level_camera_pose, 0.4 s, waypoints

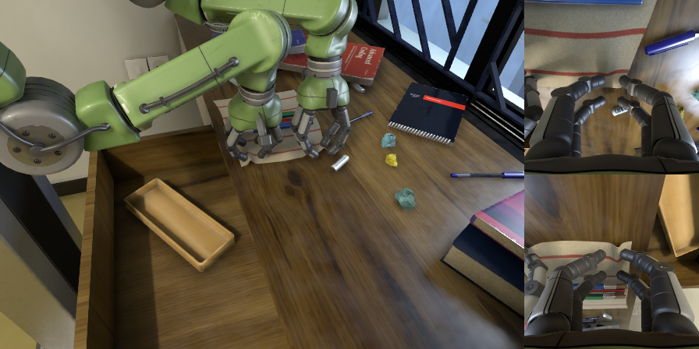R -20 435 535, -7 96 25, -97 0 -24, 19, tips 18 -15 147, 18 20 147, -18 15 147, -18 -16 147. L 117 438 540, 4 99 -17, 97 0 24, 18, tips 18 18 146, 18 -17 146, -18 -17 146, -18 17 146. Base. Camera 1256, 0 69 72, 100 0 0
R495609384493596525403500476019t500500500i500500500m500500500r500500500 L529609385504599483597500524018t500500500i500500500m500500500r500500500 B500500500

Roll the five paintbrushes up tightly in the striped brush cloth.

R496609384493596526403500476005t500508500i500492500m500491500r500508500 L528610385504599483597500524008t500494500i500505500m500506500r500494500
